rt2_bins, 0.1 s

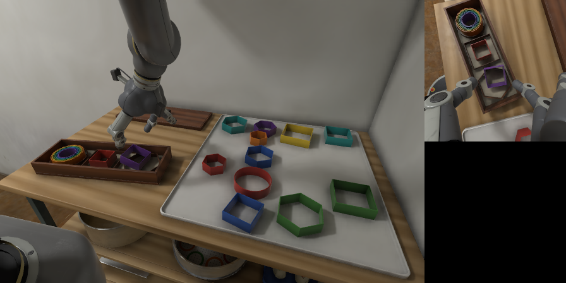R 521 77 125, 14 42 -90, 94 -33 -1, 75, tips 0 -51 176, 30 125 157, 0 48 178, -30 122 159. Base. Camera 15 -272 458, 82 21 -53, 24 -97 -2

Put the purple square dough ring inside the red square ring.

0 127 128 127 125 131 114 128 128 128 128 128 128 128 128 128 128 128 128 128 128 128 128
